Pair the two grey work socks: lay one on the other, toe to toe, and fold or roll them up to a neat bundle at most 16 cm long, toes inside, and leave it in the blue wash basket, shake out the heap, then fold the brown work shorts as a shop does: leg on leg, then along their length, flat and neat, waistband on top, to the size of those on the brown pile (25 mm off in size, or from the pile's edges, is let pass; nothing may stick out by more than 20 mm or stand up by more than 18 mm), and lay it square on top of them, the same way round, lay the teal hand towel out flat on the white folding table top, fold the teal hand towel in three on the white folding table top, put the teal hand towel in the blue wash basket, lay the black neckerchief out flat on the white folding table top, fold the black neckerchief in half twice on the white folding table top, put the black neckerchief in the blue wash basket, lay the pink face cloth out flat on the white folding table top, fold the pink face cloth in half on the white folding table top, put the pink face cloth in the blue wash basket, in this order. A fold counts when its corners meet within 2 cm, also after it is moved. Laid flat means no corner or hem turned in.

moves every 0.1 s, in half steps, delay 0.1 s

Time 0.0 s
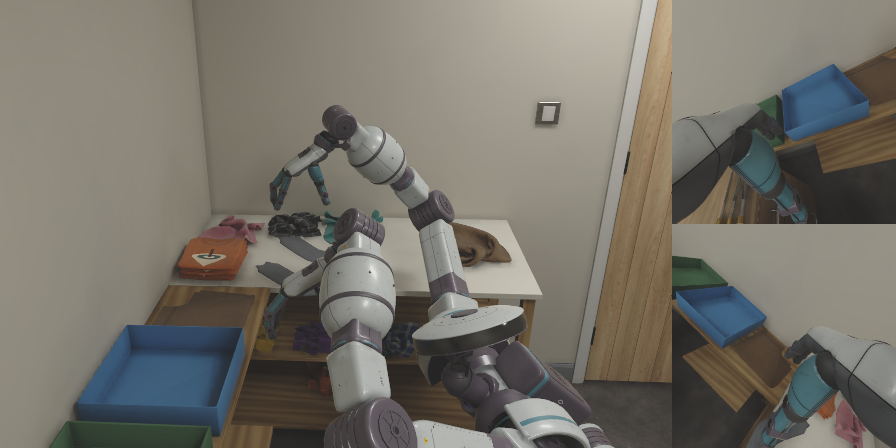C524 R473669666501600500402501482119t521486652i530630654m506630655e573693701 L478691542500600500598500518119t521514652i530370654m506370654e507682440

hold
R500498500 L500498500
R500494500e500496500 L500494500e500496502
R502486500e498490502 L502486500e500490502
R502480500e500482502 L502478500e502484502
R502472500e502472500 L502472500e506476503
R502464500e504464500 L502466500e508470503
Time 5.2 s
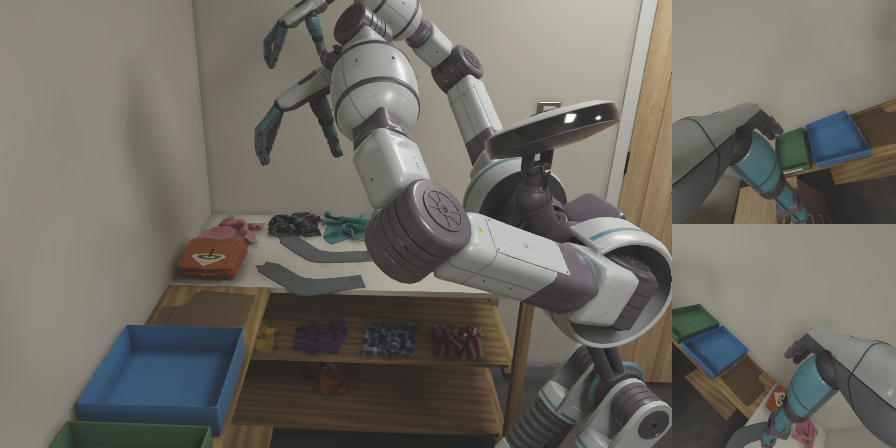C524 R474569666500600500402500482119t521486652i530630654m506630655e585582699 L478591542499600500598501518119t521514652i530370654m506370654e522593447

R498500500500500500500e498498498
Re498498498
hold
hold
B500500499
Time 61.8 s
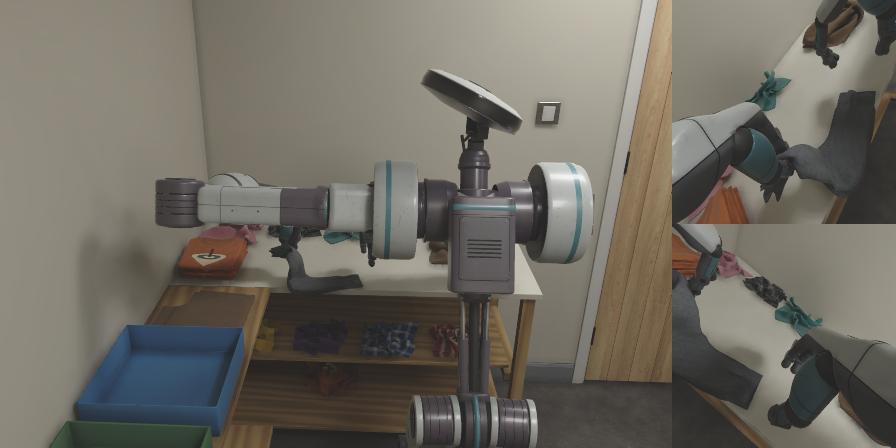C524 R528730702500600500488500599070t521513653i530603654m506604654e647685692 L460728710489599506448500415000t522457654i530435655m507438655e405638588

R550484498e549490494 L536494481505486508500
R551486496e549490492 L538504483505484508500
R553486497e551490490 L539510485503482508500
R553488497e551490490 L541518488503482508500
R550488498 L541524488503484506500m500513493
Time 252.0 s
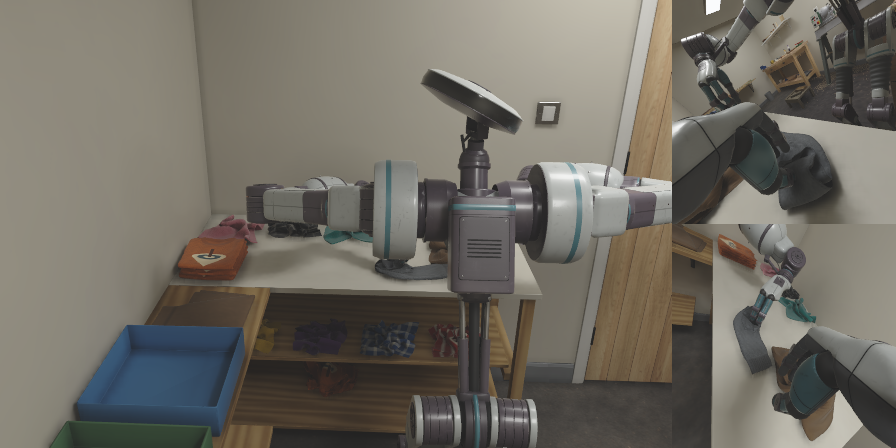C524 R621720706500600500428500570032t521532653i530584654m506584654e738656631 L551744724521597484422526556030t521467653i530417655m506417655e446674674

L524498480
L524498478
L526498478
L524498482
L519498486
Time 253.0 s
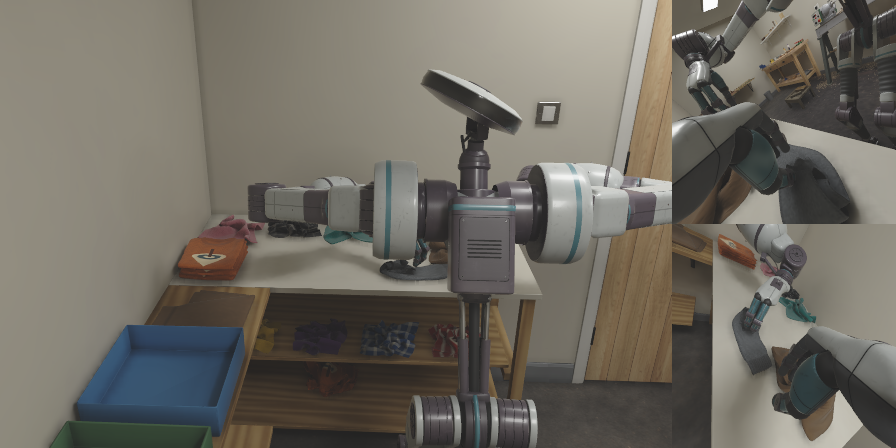C524 R621720706500600500428500570032t521532653i530584654m506584654e738657631 L560741717517598487421521557030t521467653i530417655m506417655e447671676

L504474496507500509500
L502480498505500508500
L500484500
L500492500502500502500
hold
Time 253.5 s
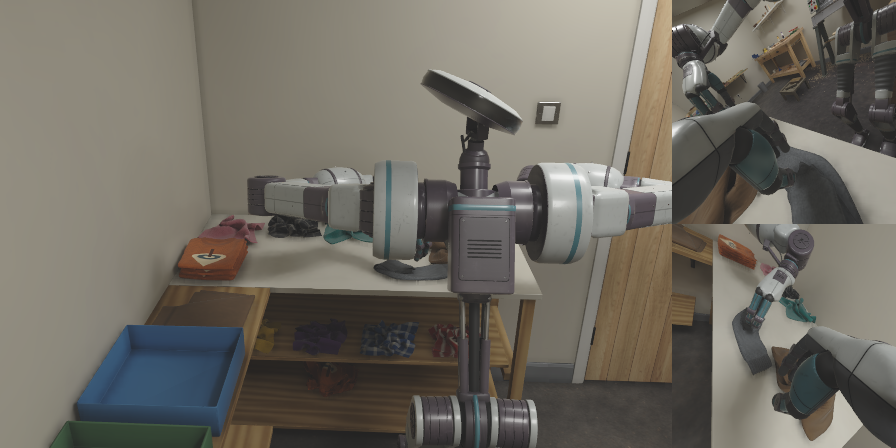C524 R621720706500600500428500570032t521532653i530584654m506584654e738657631 L561736716511599491420514558030t521467653i530417655m506417655e447668677

hold
hold
R496502502502496500500t500503500i500497500m500497500 L492496501500498500500
R490502501502490500500i500499500m500499500 L482490504500494502500
R482506502500484500500t501513497i500493498m500496499 L469484505500488502500e476480482
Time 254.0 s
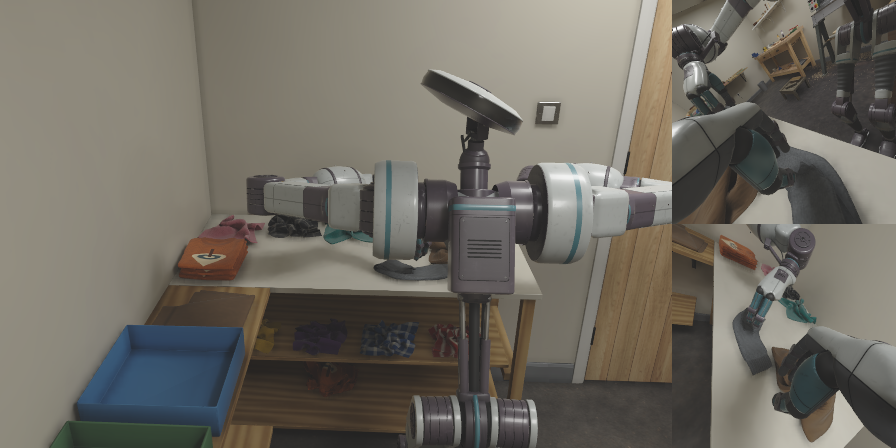C524 R620720706500600500426500567028t521534653i530583654m506583654e738657632 L559735716510599492418513556030t521467653i530417655m506417655e445667676

R478508504500478500500t500502500i500498500m500498500 L459480506502484502500
R471510505500474500500t500505499i500497500m500498500 L449478508502482504500
R469514505500472500500t501512497i499492498m500496499 L443478507502480504500
R469516507500470500500t500497501i500500501m500500501 L441476507502478504500
R469516507500468500500i500503501 L439478505502476504500e456474454
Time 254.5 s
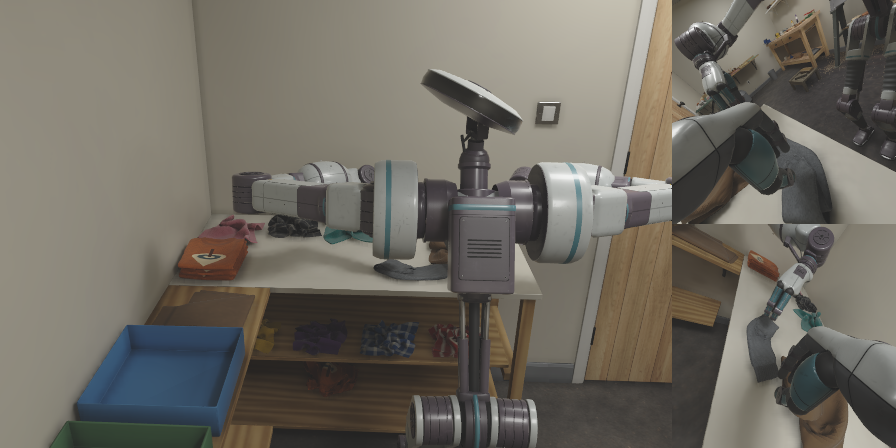C524 R613723707500600500412500548011t522545651i529575653m506579654e734659639 L546729718509600495410510542030t521467653i530417655m506417655e435662666

R469516507500468500500 L439480505501478506500e456472452
R469518507500470500500 L437482504503478506500e460476452
R469520509500470500500 L437486504502476504500e460482448
R471520509500472500500 L437490504502474504500e461482446
R469518511500474500500 L437490504502472504500
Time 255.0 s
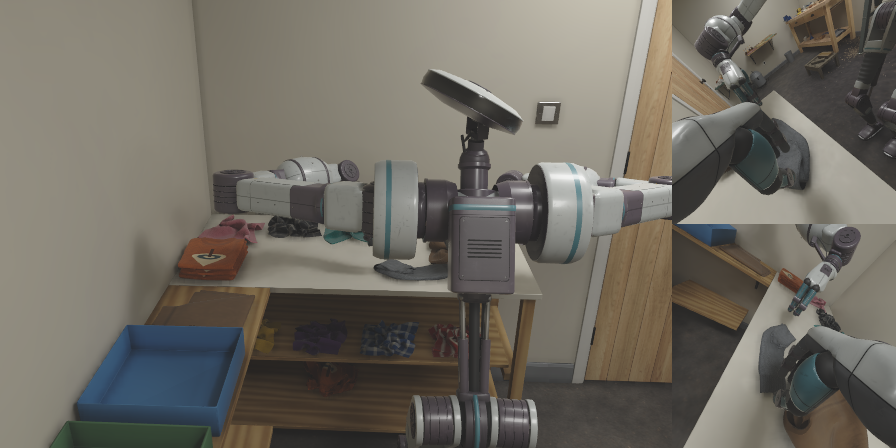C524 R605728710500600501403500523024t522536653i530580654m506581655e727662649 L530725720505600498402505522030t521467653i530417655m506417655e424656653

R467522513500476500500 L436492500500470504500
R465524515500478500500 L436492498500470502500
R467524515500478500500e462514541 L434494498500470504500
R469524515500478500500e464510539 L434494498500470504500
R473526514500478498500 L434494496500468504500
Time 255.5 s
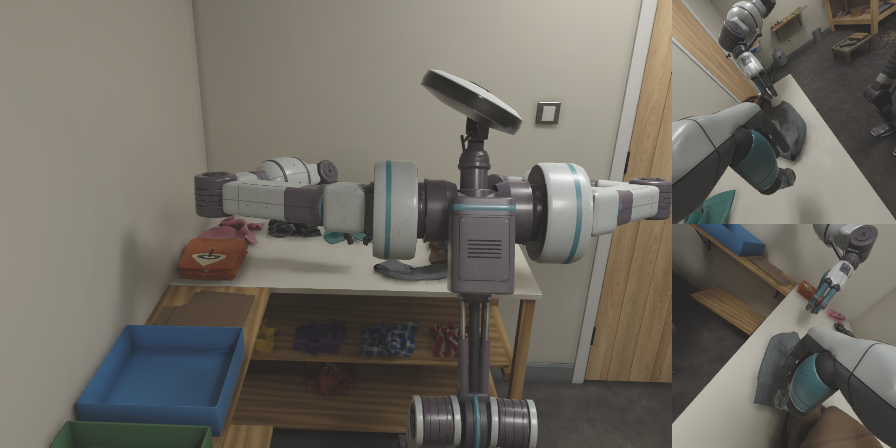C524 R597734713499600500400499502024t522536653i530580654m506581655e718666659 L513723719502600499400502495030t521467653i530417655m506417655e415652637

R479530510500478498500 L432498498502468504500
R483528509500478500500 L432498502502470504500
R492532503500484500500 L429498504500470502500
R498534502500492500500 L429498504500470502500
R500532500 L433500504500472502500
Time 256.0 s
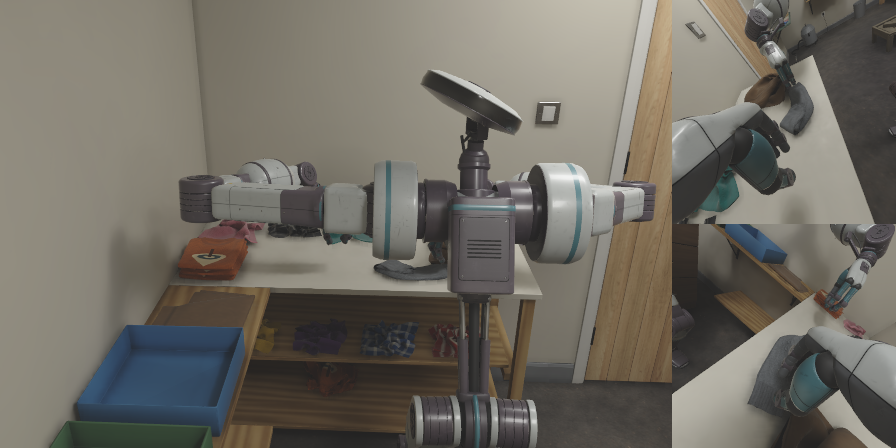C524 R593742715500600500401500486024t522536653i530580654m506581655e712671664 L495722720500600499406500467030t521467653i530417655m506417655e409649622

R500528500 L442500503500476500500
R500524500 L453500504500482500500
R500518502 L466500503500486500500
L482502502
hold
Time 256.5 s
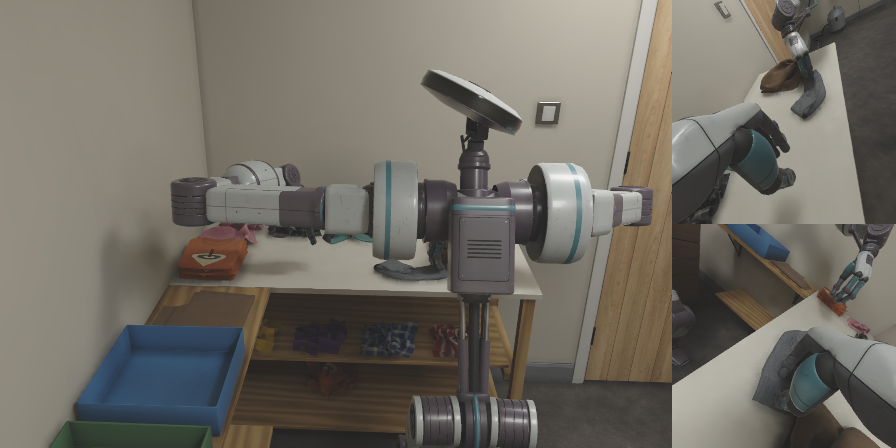C524 R593747715500600500401500486024t522536653i530580654m506581655e711674664 L484723720501600499412500453030t521467653i530417655m506417655e407648614

hold
hold
R500502498
R500504498
R500506500
hold
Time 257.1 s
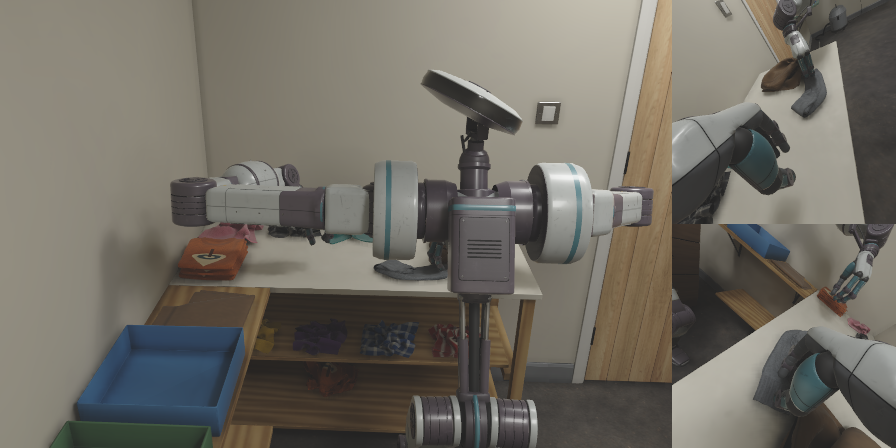C524 R593747715500600500401500486024t522536653i530580654m506581655e711674664 L484723720500600499412500453030t521467653i530417655m506417655e407648614

R500506500
R500506500
R500506500
R500504500m500500499
R500504500
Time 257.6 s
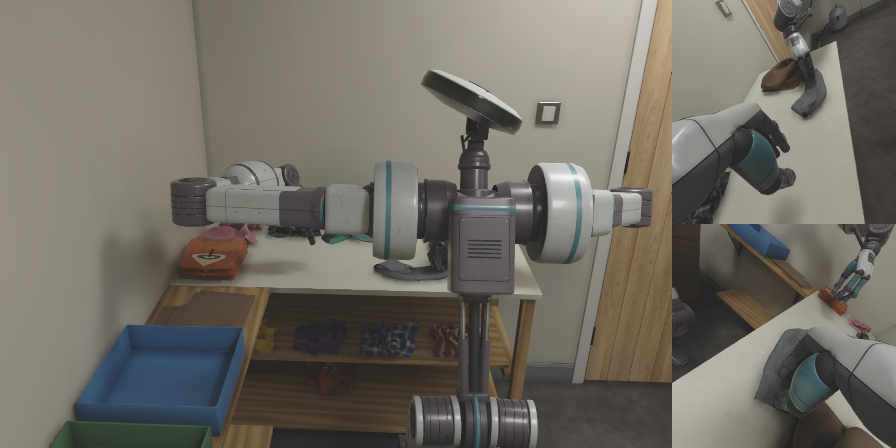C524 R593749715500600500401500486024t522536653i530580654m506581655e711675664 L484723720500600499412500453030t521467653i530417655m506417655e407648614

hold
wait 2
R500502500
R500504500
R500506500
R500506500
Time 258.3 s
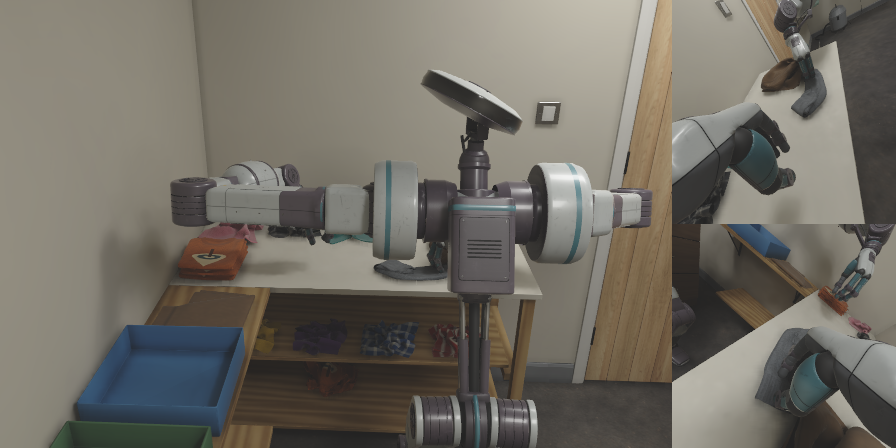C524 R593750715500600500401500486024t522536653i530580654m506580654e711675663 L484723720500600499412500453030t521467653i530417655m506417655e407648614

R500506500
Rm500500501
R500506500t500499500
Ri500501501
Ri500502501
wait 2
Rt500502500i500499500m500498500
Rt500505500i500496500m500495500
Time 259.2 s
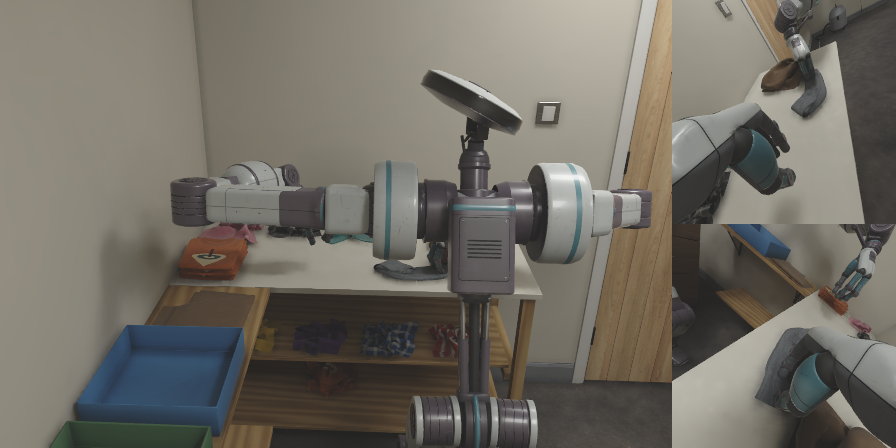C524 R593750715499600500401499486023t522536653i530579654m506579654e711676663 L484723720500600499412500453030t521467653i530417655m506417655e407648614

Ri500496500m500495500
Rt500505500i500495500m500495500
Rt500505500i500495500m500495500
Rt500505500i500495500m500495500
Rt500505500i500495500m500495500
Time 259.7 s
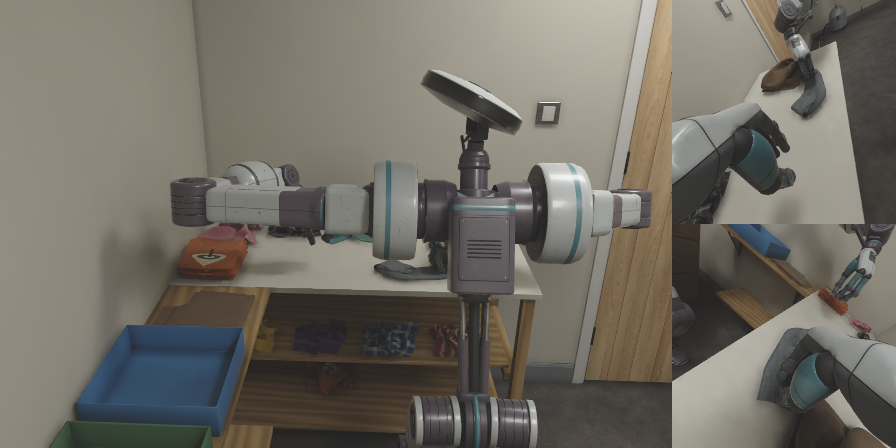C524 R593750715499600500401499486009t522543654i530572655m506572655e711676663 L484723720500600499412500453030t521467653i530417655m506417655e407648614

Rt500505500i500494500m500495500
Rt500506500i500494500m500494500
Rt500506499i500493499m500494499
Rt500507499i500492499m500493499
R504506500t500508498i500494498m500497499
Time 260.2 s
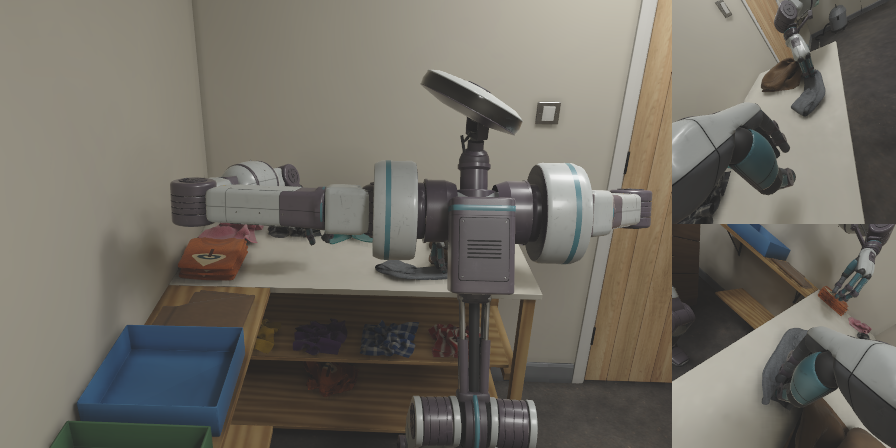C524 R593750715499600500401499486000t521546654i530567656m506565655e711676663 L484723720500600499412500453030t521467653i530417655m506417655e407648614

Rt502521492i499486494m501493496
R502506500t504534486i499478490m501488494
Rt504539484i499477489m501487494
hold
hold
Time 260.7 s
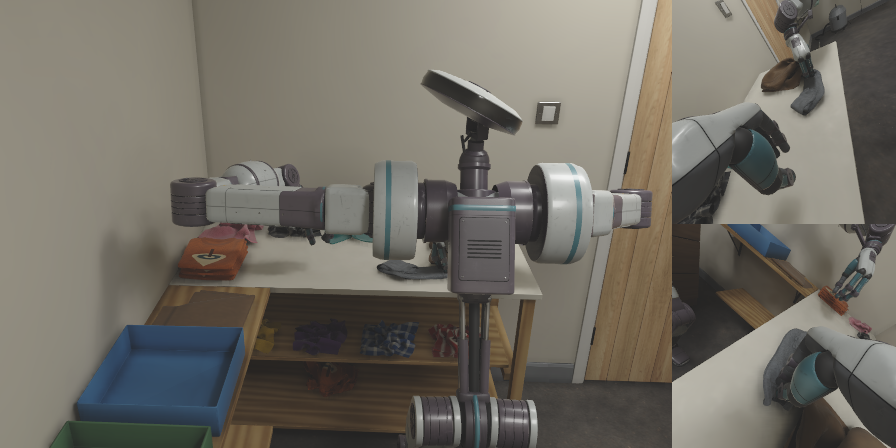C524 R593750715500600500401500486000t520547654i529564655m505563655e711676663 L484723720500600499412500453030t521467653i530417655m506417655e407648614

R502508500i499476489 L500500502
hold
R500506500
hold
Rm502488494
hold
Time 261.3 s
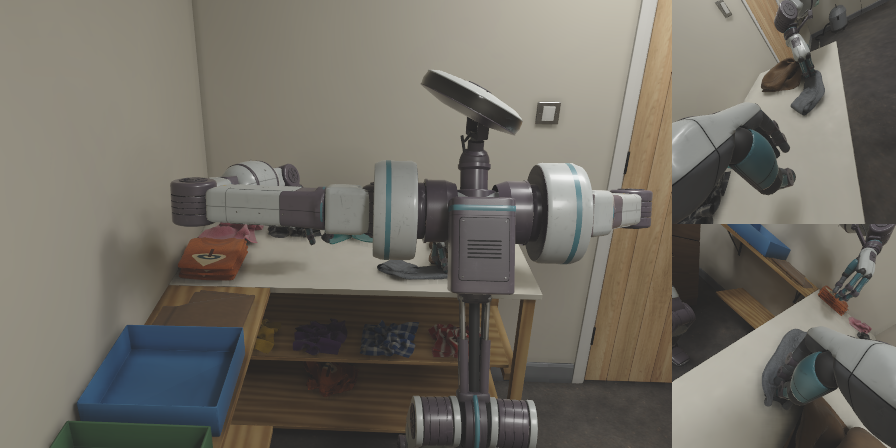C524 R593750715500600500401500486000t521548654i532562655m506563655e711676663 L484722720500600499412500453030t521467653i530417655m506417655e407648614

hold
Rm500487493
hold
hold
hold
R498498500500500498500
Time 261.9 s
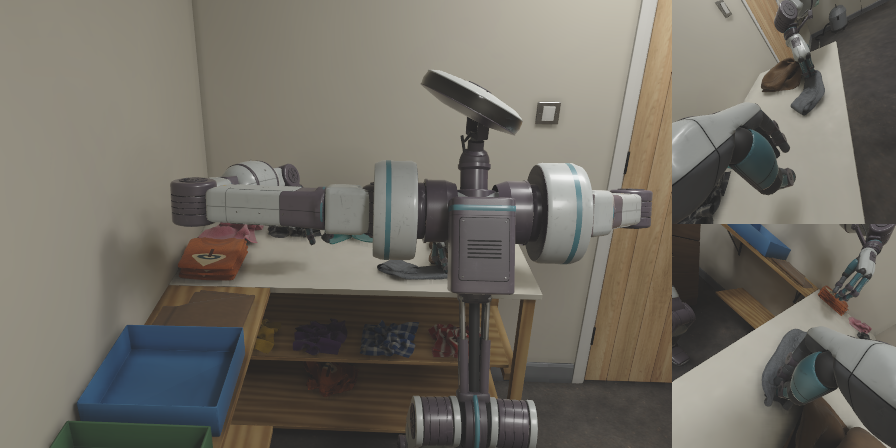C524 R593750715500600500401500486000t521548654i532562655m506563655e711676663 L484722720500600499412500453030t521467653i530417655m506417655e407648614

R496494500
R492488499500500496500t505537484
R490482499501502494500
R486470499501502490500
R486466499501502490500
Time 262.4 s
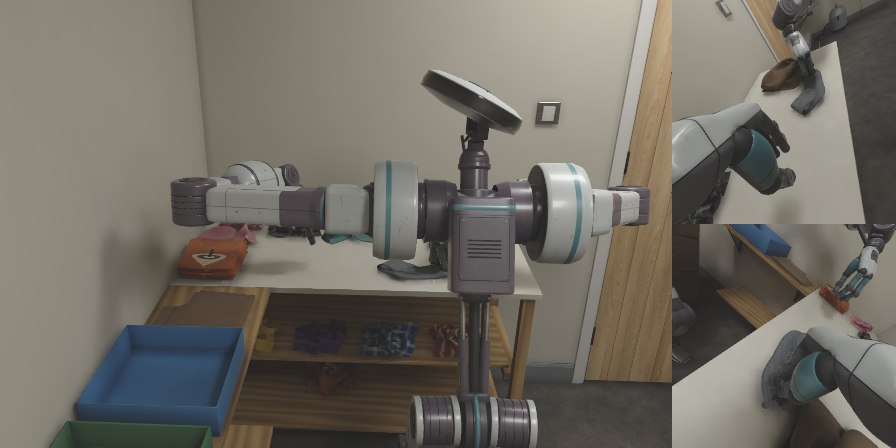C524 R591746715504600501401504487000t521549654i532562655m505563655e709673666 L484722720500600499412500453030t521467653i530417655m506417655e407648614

R486468499501502492500
R488474497501504494500
R490480497501502494500
R494486499
R496492500500500498500
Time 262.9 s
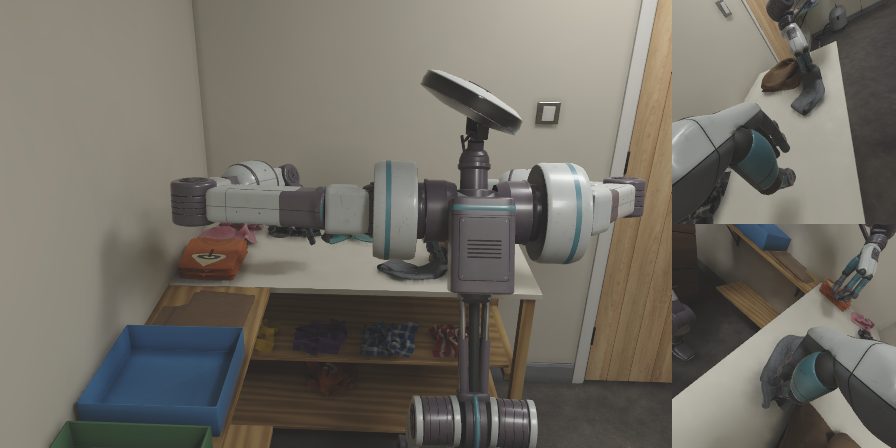C524 R589740714510599501401510489000t521549654i532562655m505563655e707668669 L484722720500600499412500453030t521467653i530417655m506417655e407648614

hold
R500500500
Re500492502
hold
hold
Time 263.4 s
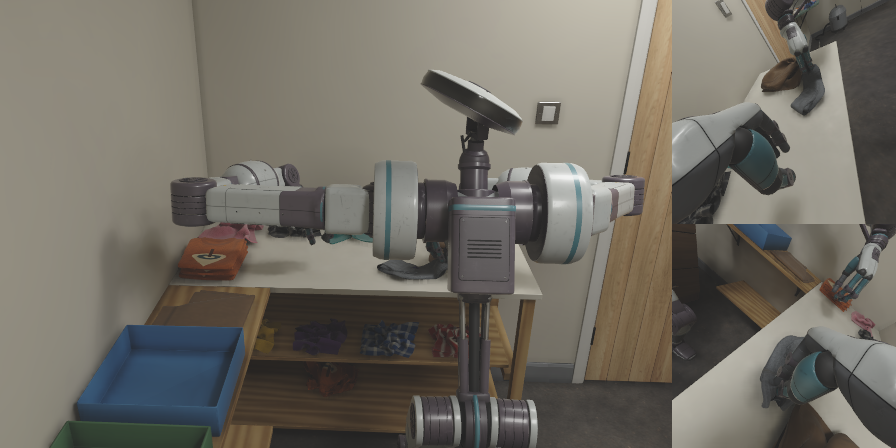C524 R589739714511599501401511489000t521549654i532562655m505563655e707667670 L484722720500600499412500453030t521467653i530417655m506417655e407648614

hold
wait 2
R494496499500502498500
R488490499501504494500
R480484498501506490500
R474480500501508486500
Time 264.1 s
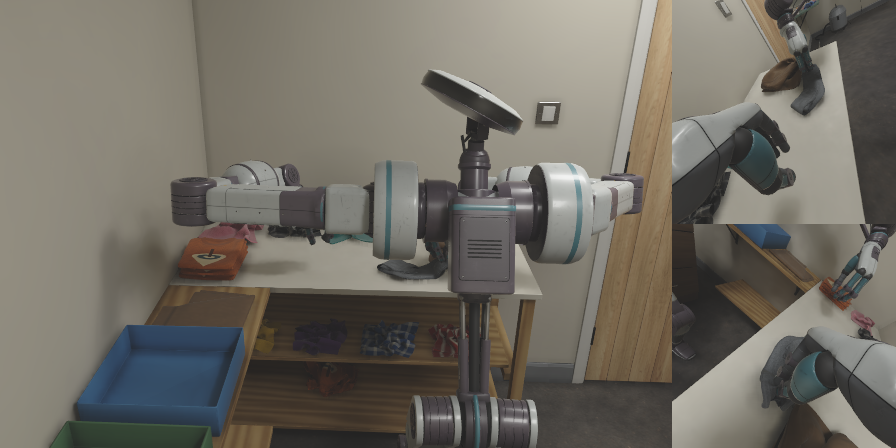C524 R587738714513599501401513491000t521549654i532562655m505563655e704665672 L484722720500600499412500453030t521467653i530417655m506417655e407648614

R468478499501508484500
R464476499500510482500
R464480501500510480500
R464484503502510480500
R466490503500512482500e446470537
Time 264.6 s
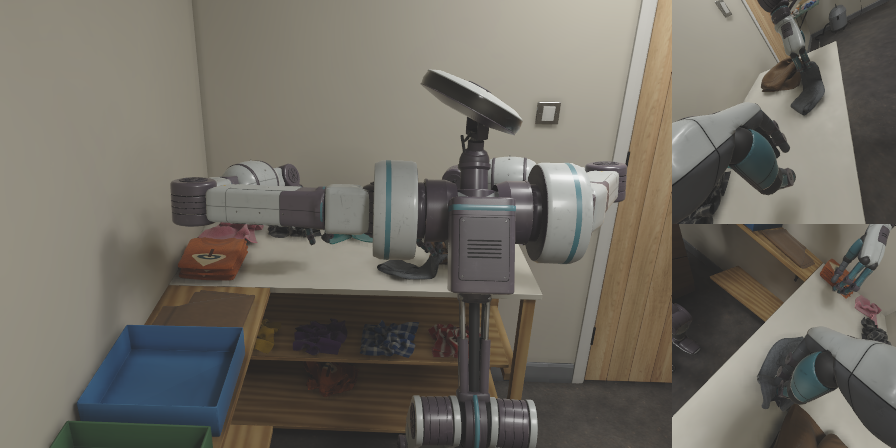C524 R580732714529596500404529499000t521549654i532562655m505563655e692659682 L484723720500600499412500453030t521467653i530417655m506417655e407648614

R468492503499514484500
R467492505499514484500
R468494503499514484500
R467494505497514484500
R467496507497514484500
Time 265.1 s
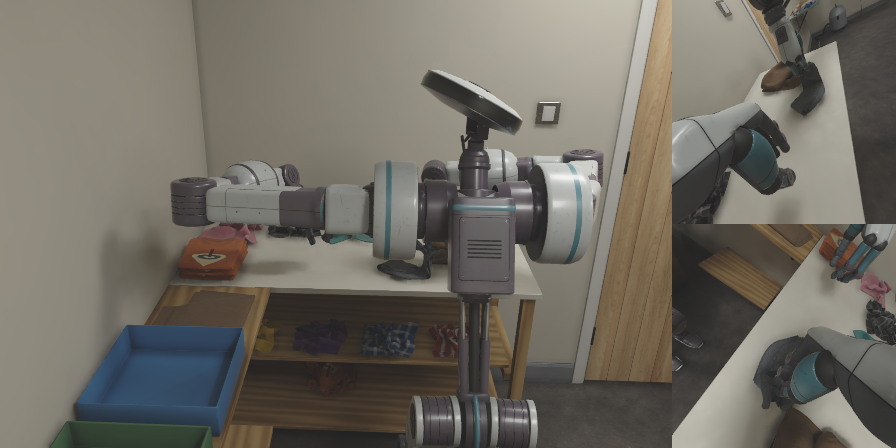C524 R572730715542590495410543510000t521549654i532562655m505563655e678653690 L484723720500600499412500453030t521467653i530417655m506417655e407648614

R467498507499514484500
R467500507499514484500
R467504507497514484500
R467506509495514484500e430486522
R467510511496512482500
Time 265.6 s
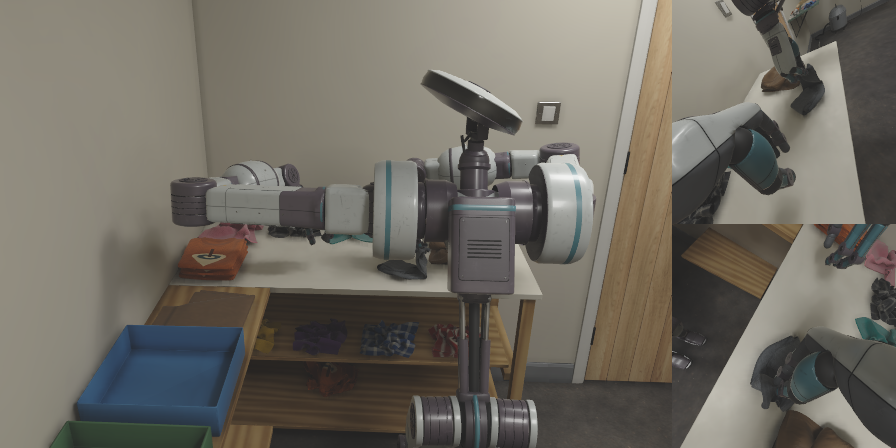C524 R564730716554583486419556519000t521549654i532562655m505563655e662650696 L484722720500600499412500453030t521467653i530417655m506417655e407648614

R465512513495512484500
R465516513495512484500
R467518515497512484500
R465520515497514486500
R465522515497514488500
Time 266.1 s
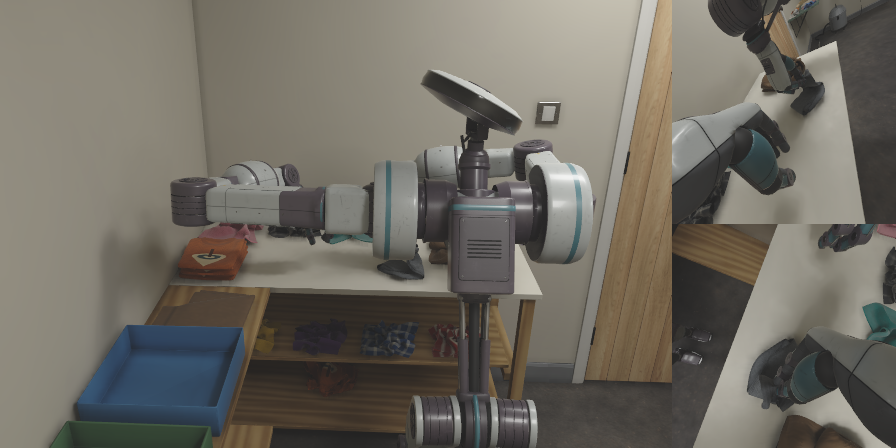C524 R555733720564573476431568525000t521550654i532562655m505563655e643651700 L484723720500600499412500453030t521467653i530417655m506417655e407648614

R469524515497512490500
R473524514497508492500
R479520512498506496500
R485514509500504496500
R494508503500504498500
